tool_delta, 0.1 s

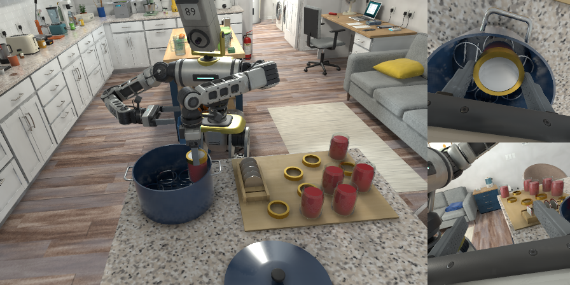R -197 536 1096, 100 0 -8, -8 -1 -100, 104. L -97 566 837, 0 100 0, 4 0 -100, 71. Base. Camera 1664, -3 53 85, 100 7 0

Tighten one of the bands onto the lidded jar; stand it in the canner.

R500500500 L500500538500500500490 B500500500
